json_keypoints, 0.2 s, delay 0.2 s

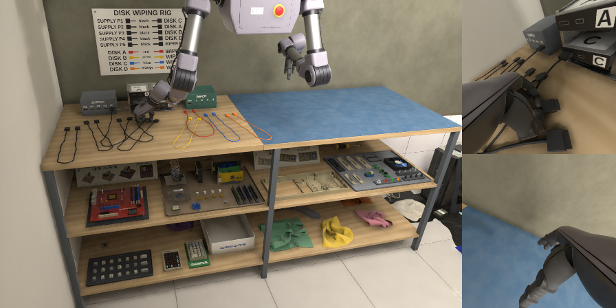R 321 -321 187, 0 0 -100, 94 -34 0, 96, tips 15 -12 123, 26 105 124, 5 106 125, -16 106 122, -40 102 103. L 272 461 -3, 17 -6 -98, -26 -96 1, 0, tips 16 -36 108, 21 -54 109, 5 -43 74, -11 -40 66, -27 -37 59. Base. Camera -1450 554 736, 84 -27 -47, -29 -96 3
{"right": {"points": [320.1, -320.8, 307.4, 266.0, -301.0, 187.2, 375.1, -340.3, 187.6], "thumb": [15.0, -12.0, 123.1], "index": [25.9, 105.4, 124.4], "middle": [5.0, 106.3, 125.3], "ring": [-16.1, 106.2, 121.7], "little": [-39.7, 102.0, 103.2]}, "left": {"points": [251.3, 468.2, 114.7, 269.2, 451.3, -3.2, 274.4, 470.6, -3.5], "thumb": [15.7, -36.3, 107.8], "index": [21.5, -53.7, 109.4], "middle": [5.0, -43.4, 74.3], "ring": [-11.3, -40.1, 65.8], "little": [-27.0, -37.5, 59.3]}, "base": [0.0, 0.0, 0.000]}

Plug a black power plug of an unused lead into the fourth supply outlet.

{"right": {"points": [320.0, -320.9, 307.5, 266.0, -301.2, 187.3, 375.1, -340.5, 187.7]}, "left": {"points": [250.7, 468.1, 113.6, 268.4, 451.0, -4.3, 273.7, 470.5, -4.6], "thumb": [15.7, -40.6, 108.3], "index": [21.3, -47.6, 109.0], "middle": [5.0, -43.7, 74.0], "ring": [-11.7, -39.6, 65.2], "little": [-26.6, -37.5, 59.4]}, "base": [-0.1, 0.0, 0.000]}
